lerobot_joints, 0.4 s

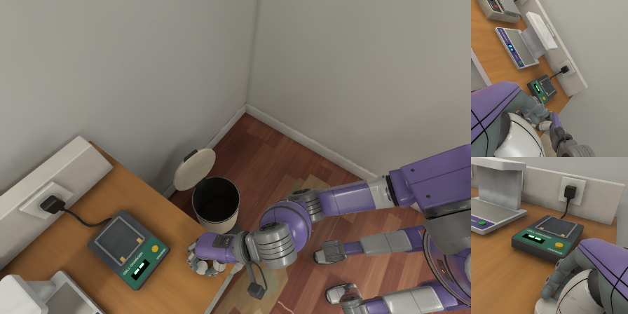R joints 88 10 -22 102 3 -100 63, 680 -114 837, 33 30 -90, 80 -59 10, 21, tips 16 29 124, 21 62 124, 3 68 126, -12 65 123. L joints 102 42 -12 112 97 -81 98, 505 98 1087, -17 -97 -16, -92 10 37, 96, tips 15 12 123, 21 -106 124, 4 -106 125, -13 -107 122. Torso joints 206. Camera 630 -79 1457, -12 -46 -88, -98 17 4
{"right_j1.pos": 87.6, "right_j2.pos": 9.6, "right_j3.pos": -22.0, "right_j4.pos": 102.1, "right_j5.pos": 2.6, "right_j6.pos": -100.4, "right_j7.pos": 63.3, "right_grip.pos": 22, "right_thumb_x.pos": 16.2, "right_thumb_y.pos": 29.3, "right_thumb_z.pos": 123.6, "right_index_x.pos": 21.3, "right_index_y.pos": 62.5, "right_index_z.pos": 124.0, "right_middle_x.pos": 3.3, "right_middle_y.pos": 68.2, "right_middle_z.pos": 125.9, "right_ring_x.pos": -12.4, "right_ring_y.pos": 65.2, "right_ring_z.pos": 122.6, "left_j1.pos": 102.4, "left_j2.pos": 42.4, "left_j3.pos": -12.4, "left_j4.pos": 111.9, "left_j5.pos": 97.2, "left_j6.pos": -81.5, "left_j7.pos": 98.0, "left_grip.pos": 100, "left_thumb_x.pos": 15.0, "left_thumb_y.pos": 12.0, "left_thumb_z.pos": 123.1, "left_index_x.pos": 21.1, "left_index_y.pos": -105.6, "left_index_z.pos": 124.2, "left_middle_x.pos": 3.9, "left_middle_y.pos": -106.2, "left_middle_z.pos": 125.3, "left_ring_x.pos": -12.6, "left_ring_y.pos": -106.9, "left_ring_z.pos": 121.5, "t1.pos": 206.4}

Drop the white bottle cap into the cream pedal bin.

{"right_j1.pos": 92.9, "right_j2.pos": 12.0, "right_j3.pos": -23.2, "right_j4.pos": 101.7, "right_j5.pos": 7.3, "right_j6.pos": -104.2, "right_j7.pos": 65.0, "right_grip.pos": 7, "right_thumb_x.pos": 14.4, "right_thumb_y.pos": 34.9, "right_thumb_z.pos": 122.7, "right_index_x.pos": 20.5, "right_index_y.pos": 60.6, "right_index_z.pos": 124.5, "right_middle_x.pos": 3.9, "right_middle_y.pos": 60.7, "right_middle_z.pos": 123.8, "right_ring_x.pos": -12.6, "right_ring_y.pos": 60.1, "right_ring_z.pos": 121.8, "left_j1.pos": 102.8, "left_j2.pos": 42.4, "left_j3.pos": -12.4, "left_j4.pos": 111.8, "left_j5.pos": 97.3, "left_j6.pos": -81.6, "left_j7.pos": 98.1, "left_grip.pos": 100, "left_thumb_x.pos": 15.0, "left_thumb_y.pos": 12.0, "left_thumb_z.pos": 123.1, "left_index_x.pos": 21.1, "left_index_y.pos": -105.6, "left_index_z.pos": 124.2, "left_middle_x.pos": 3.9, "left_middle_y.pos": -106.2, "left_middle_z.pos": 125.3, "left_ring_x.pos": -12.6, "left_ring_y.pos": -106.9, "left_ring_z.pos": 121.5, "t1.pos": 205.0}
